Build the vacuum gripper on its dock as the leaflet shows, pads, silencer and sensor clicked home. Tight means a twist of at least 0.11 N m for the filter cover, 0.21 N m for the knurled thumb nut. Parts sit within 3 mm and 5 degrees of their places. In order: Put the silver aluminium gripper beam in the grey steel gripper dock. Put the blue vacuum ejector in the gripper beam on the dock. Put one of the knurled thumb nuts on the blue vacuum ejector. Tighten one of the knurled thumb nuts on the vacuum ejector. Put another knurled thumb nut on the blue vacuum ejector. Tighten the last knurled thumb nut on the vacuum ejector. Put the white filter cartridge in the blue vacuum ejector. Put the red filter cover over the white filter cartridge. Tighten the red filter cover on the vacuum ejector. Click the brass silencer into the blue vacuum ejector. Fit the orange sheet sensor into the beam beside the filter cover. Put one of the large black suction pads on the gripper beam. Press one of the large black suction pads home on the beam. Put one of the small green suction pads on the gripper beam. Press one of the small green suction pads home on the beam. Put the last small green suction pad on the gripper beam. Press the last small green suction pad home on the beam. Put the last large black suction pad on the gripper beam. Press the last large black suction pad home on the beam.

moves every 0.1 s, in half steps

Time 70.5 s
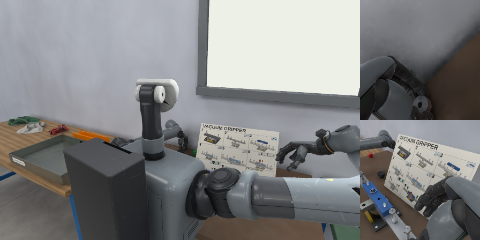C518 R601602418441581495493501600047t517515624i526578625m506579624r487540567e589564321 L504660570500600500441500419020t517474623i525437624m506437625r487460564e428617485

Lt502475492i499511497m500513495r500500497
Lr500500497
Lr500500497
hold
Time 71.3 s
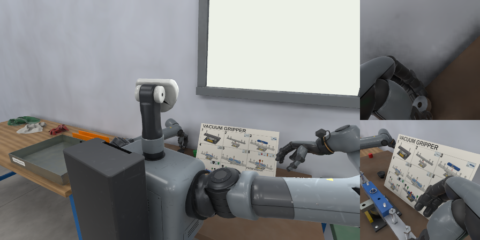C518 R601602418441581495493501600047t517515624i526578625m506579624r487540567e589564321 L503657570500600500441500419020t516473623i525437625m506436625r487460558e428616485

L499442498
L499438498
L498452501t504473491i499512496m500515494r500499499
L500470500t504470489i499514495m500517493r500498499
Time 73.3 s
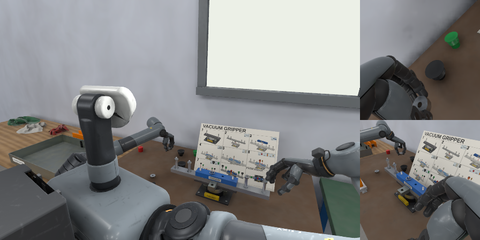C518 R577602386441581495493501600047t517515624i526578625m506579624r487540567e565564288 L480645537500600500441500419019t517473623i525437625m506437625r486457556e403612454

hold
Lt503472490i499513495m500516493
Lt503479494i499510497m500513495
hold
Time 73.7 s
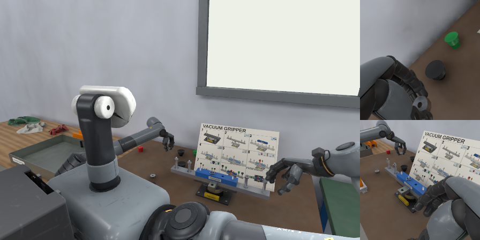C518 R577602386441581495493501600047t517515624i526578625m506579624r487540567e566564289 L480644537500600500441500419020t517473624i525437625m506437625r486457556e404612455

Lt503478493m500513494
hold
hold
L499482496t502476492i499511496
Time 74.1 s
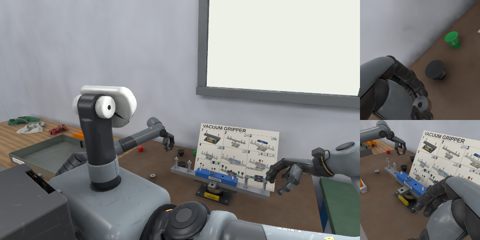C518 R577602386441581495493501600047t517515624i526578625m506579624r487540567e566564289 L480645537500600500441500419020t518473623i525437625m506437625r486457556e404612455

L504468493
L517456474500496500500
L527452452500494500500t502474492m500514494
L538450432502494499500t502471490i499513495m500515493
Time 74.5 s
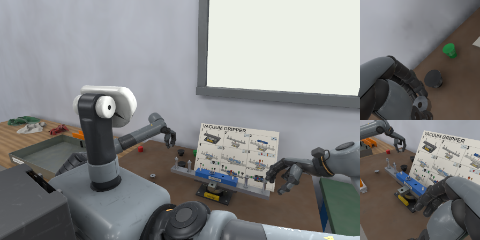C518 R577602386441581495493501600047t517515624i526578625m506579624r487540567e566564289 L484635530500600500444500417020t517473624i525437625m506437625r486457556e403610455

L545454421502492499500t503468488i499515495m500517492
L548460416500492500500t504467487
L550464416498492501500i499515495m500518492
L551466413500492500500
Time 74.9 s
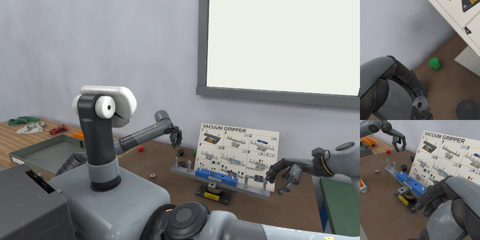C518 R577602386441581495493501600047t517515624i526578625m506579624r487540567e566564289 L494626512500600501449501414019t517473623i525438625m506437625r486457556e404611455

L551468413500492500500
L550472411500494500500e531496505
L550474411500494500500e535494506
L550476411500492500500t504469488i499514494
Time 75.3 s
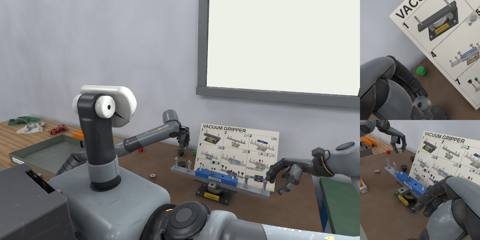C518 R577602386441581495493501600047t517515624i526578625m506579624r487540567e566564289 L505620493500600502454502411019t517473623i525437625m506437625r486457556e410611456

L550478411500492500500
L552482409500492500500
L552490409500492500500
L552500411500494500500t504468487i499515495m500518491
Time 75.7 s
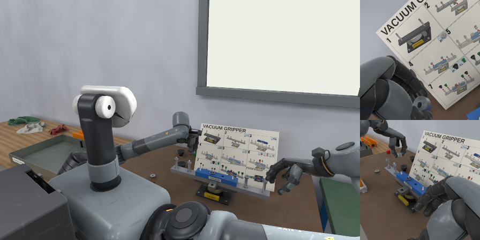C518 R577602386441581495493501600047t517515624i526578625m506579624r487540567e566564289 L516617473501600503460503409019t517473623i525438624m506437625r486457556e423611456

L551510413500494500500e555490496
L538526432500494500500e534484500
L525538457500494500500e518496499
L511536480
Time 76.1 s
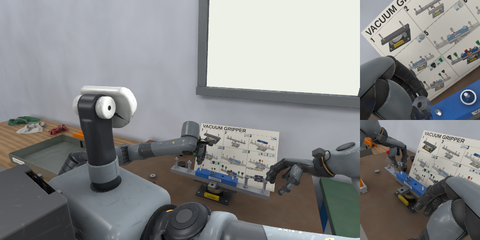C518 R577602386441581495493501600047t517515624i526578625m506579624r487540567e566564289 L523624460500600503464503407019t517473623i525437624m506437625r486457556e431610455

L503524495t503471489i499514495m500517492
L500514500t503477493i499510497m500514494
hold
hold
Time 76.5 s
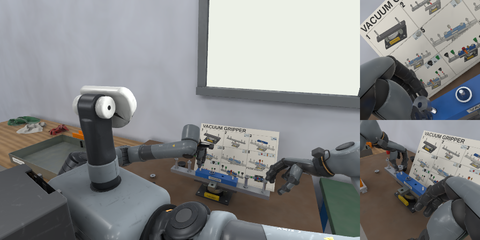C518 R577602386441581495493501600047t517515624i526578625m506579624r487540567e566564289 L523626460500600503464503407020t517473623i525437624m506437625r486457556e431611455

hold
L502502499501500502500
L504504499502500506500
L506506498502500506500
L506508498501500504500
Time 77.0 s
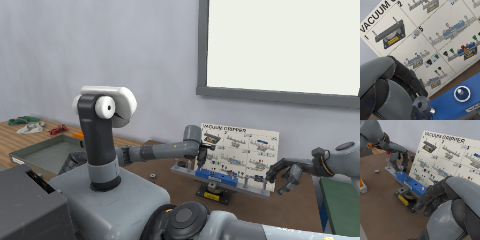C518 R577602386441581495493501600047t517515624i526578625m506579624r487540567e566564289 L524627460498600503464502407020t517473624i525437624m506437625r486457556e433611454

L502510499
L500510500
L498510501
L500508500
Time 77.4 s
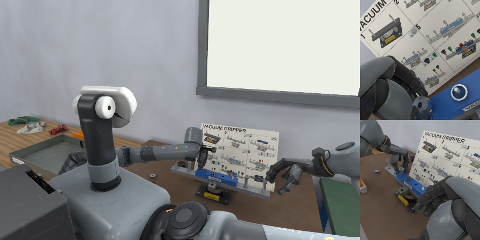C518 R577602386441581495493501600047t517515624i526578625m506579624r487540567e566564289 L524629460497600504463502407020t517473624i525437624m506437625r486457556e433612454

L500510500
L499512498
L500500500t502473491i499512496m500515493
Lt502472490i499513496m500516493
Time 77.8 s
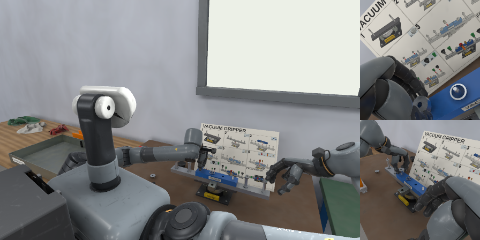C518 R577602386441581495493501600047t517515624i526578625m506579624r487540567e566564289 L524630460497600504464502407020t517473623i525437624m506437625r486457556e433612454

L500500500
hold
hold
hold
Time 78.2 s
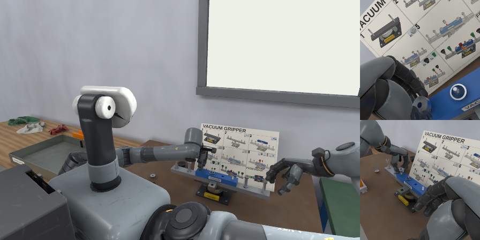C518 R577602386441581495493501600047t517515624i526578625m506579624r487540567e566564289 L524630460497600504463502407020t516473623i525438625m506437625r486457556e433612454

Lt503474491i499511496m500515493
L496502501t503476493i499510497m500514494
L495502504
Lt503474491i499510496
L498502501t502475492
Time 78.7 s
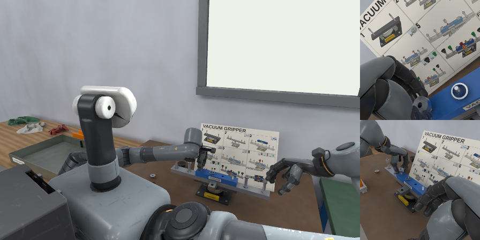C518 R577602386441581495493501600047t517515624i526578625m506579624r487540567e566564289 L524630460497600504463502407020t517474624i525438625m506437625r486457556e432612454

L499502496t502476493i499510497
L501500496t502476492
Lt502475491m500515493
L503500497t503472490i499513495m500516492
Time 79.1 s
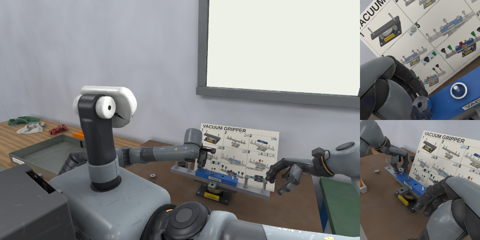C518 R577602386441581495493501600047t517515624i526578625m506579624r487540567e566564289 L524630460497600504464502407020t517473624i525437625m506437625r486457556e432612454

L504500499t503469488i499515494m500518491
L502500501t504468487i499516494m500519490
L501500504t504470488i499513495m500518491
L499500504t503477493i499509497m500514494
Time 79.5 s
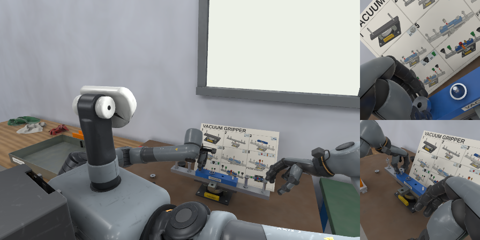C518 R577602386441581495493501600047t517515624i526578625m506579624r487540567e566564289 L524630460497600504463502407019t517473623i525438624m506437625r486457556e433612454

L497500503
L494502502
L496502499t502476492
L497500497
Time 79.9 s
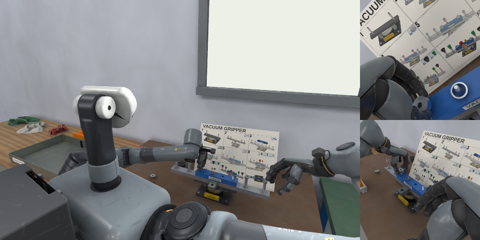C518 R577602386441581495493501600047t517515624i526578625m506579624r487540567e566564289 L524631461497600504463502407020t517474624i525438624m506437625r486457556e432613454

L498500494
L500500494
L503502495t502473491i499512496m500516493
L503502497t503471489i499514495m500517492
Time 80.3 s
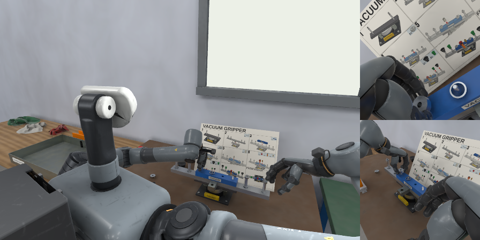C518 R577602386441581495493501600047t517515624i526578625m506579624r487540567e566564289 L524631460497600504464502407020t517473623i525437624m506436625r486457556e432613454

L502502499t503468488i499515495m500519491
L500504500
L498508501498500499500t503470489i499514496m500518492
L498508501497500497500t503477493i499509497m500514494
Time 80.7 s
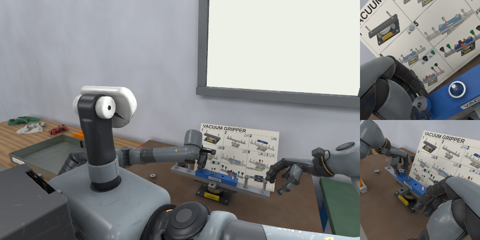C518 R577602386441581495493501600047t517515624i526578625m506579624r487540567e566564289 L524632460497600503464502407019t516473623i525437624m506436625r486457556e432613454

L498504501497500497500i499510497
Lt503474491i499511496m500516493
Lt504471489i499513495m500518491
Lt504468487i499515494m500519490
L499504498500504500500m500519491
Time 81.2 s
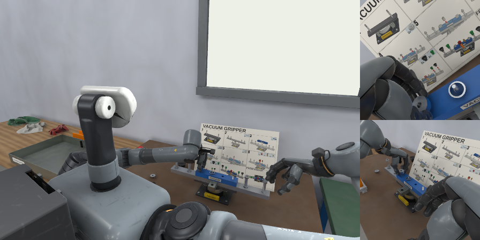C518 R577602386441581495493501600047t517515624i526578625m506579624r487540567e566564289 L524632460499600502464501407019t517473623i525438624m506437625r486457556e431614454

L499504498501540502500i499514495
L500504500499580502500
L498504501497600503500
L499504502499600502500t503474491i499511496m500515493
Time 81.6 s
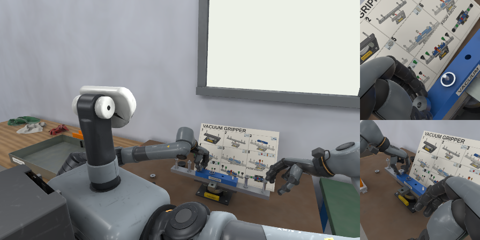C518 R577602386441581495493501600047t517515624i526578625m506579624r487540567e566564289 L524632460498600502424500435019t517473623i525438624m506437625r486457556e421613455

L501504502501566502500t501490498i500505499m500506498e462486505
L501504502500526500500t499500500i500499500m500499500
Lt499501500i500499500m500498500
Lt499501499i500498500m500498500
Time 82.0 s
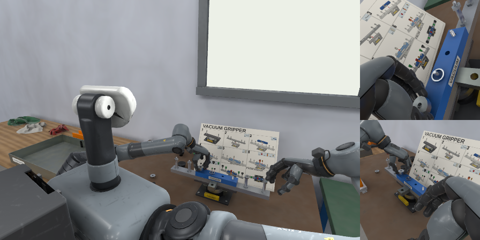C518 R577602386441581495493501600047t517515624i526578625m506579624r487540567e566564289 L524632460498600503408500460022t517476624i525437624m506436625r486457556e416611456

Lt500501499i500497500m500497500
Lt500503500i501494500m500494500r500501501
Lt500509500i501489500m500489500r500501505
Lt500510500i501490500r500503506
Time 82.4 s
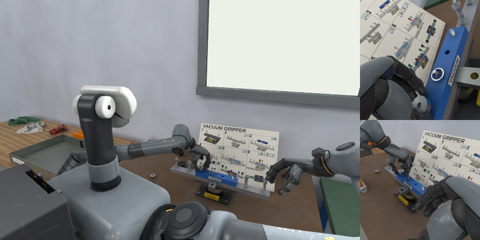C518 R577602386441581495493501600047t517515624i526578625m506579624r487540567e566564289 L524633460498600502408499460033t517479623i526430624m506429625r487458557e416611456

Lt500505500r500502507
Lt500500501r500501505
Lt500498500r500500504
L501498502t500498500
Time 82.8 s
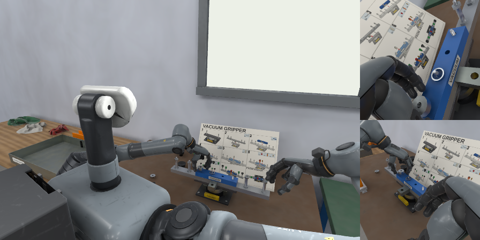C518 R577602386441581495493501600047t517515624i526578625m506579624r487540567e566564289 L524633460498600502408500460044t517485624i526424624m506424625r487460564e416611456

L508498506496500499500r500500502
L518498511493500496500
L515498521
L506498527
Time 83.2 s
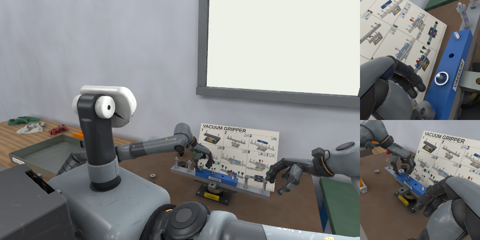C518 R577602386441581495493501600047t517515624i526578625m506579624r487540567e566564289 L526632462500600499408499460048t517488624i526424624m506424625r487460567e418611456

L509500529t499494500
L518500526t499492500
L527500515t500491500
L533498505500500500500t501490500
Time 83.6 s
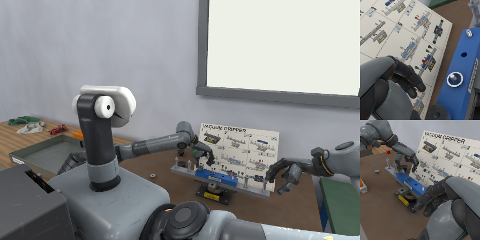C518 R577602386441581495493501600047t517515624i526578625m506579624r487540567e566564289 L529633468500600499408499460047t514487624i526424624m506424625r487460567e420610456

L531498491t503491500
L527500477t505492499
L516500470
L505502467t506501500
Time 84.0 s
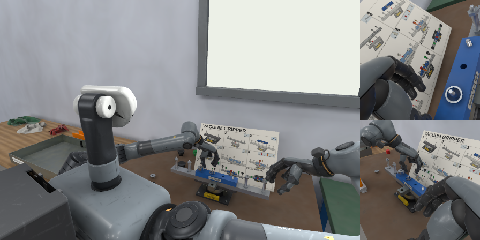C518 R577602386441581495493501600047t517515624i526578625m506579624r487540567e566564289 L534632465500600499408499460035t516475622i526424624m506424625r487460567e425610456

L493502469t504505501
L481502472t503507501
L472502483t501508501
L470502497t499510501
